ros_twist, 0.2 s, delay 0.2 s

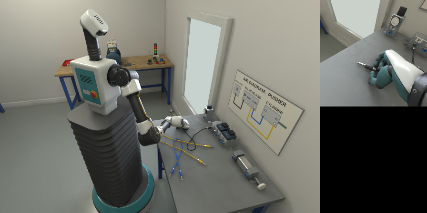R 358 -383 -4, 22 35 -91, 85 -53 0, 9, tips 18 30 106, 18 64 108, 7 43 74, -10 41 66, -21 39 59. Base. Camera -636 -725 892, 74 39 -55, 46 -89 -1

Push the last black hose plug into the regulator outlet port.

twist: {linear: {x: 0.000, y: 0.000, z: 0.000}, angular: {x: 0.00, y: 0.00, z: 0.00}}
gripper: {position: 0.001}
thumb: {thumb_x: -0.003, thumb_y: 0.007, thumb_z: -0.001}
index: {index_x: -0.001, index_y: -0.019, index_z: 0.000}
middle: {middle_x: 0.000, middle_y: 0.000, middle_z: 0.000}
ring: {ring_x: 0.000, ring_y: 0.000, ring_z: 0.000}
little: {little_x: 0.000, little_y: 0.000, little_z: 0.000}
cmd_vel: {linear: {x: 0.000, y: 0.000}, angular: {z: 0.00}}
